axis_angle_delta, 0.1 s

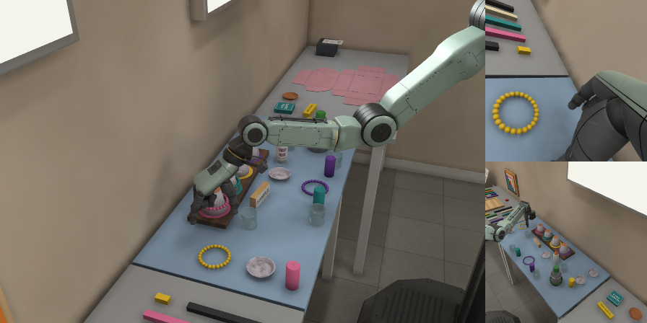R 672 479 906, 0 0 -100, 68 74 0, 69, tips 19 -4 149, 19 116 150, 8 53 90, -13 48 79. Base. Camera 151 1353 1699, 38 -77 -52, -90 -44 -1

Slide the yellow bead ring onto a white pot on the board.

position: -2.6 5.0 -1.6; rotation: 0.05 -0.07 -1.00 2.3; thumb: 0.0 -0.1 0.0; index: 0.0 0.0 0.0; middle: 0.0 0.0 0.0; ring: 0.0 0.0 0.0
base: 0.0 0.0 0.0
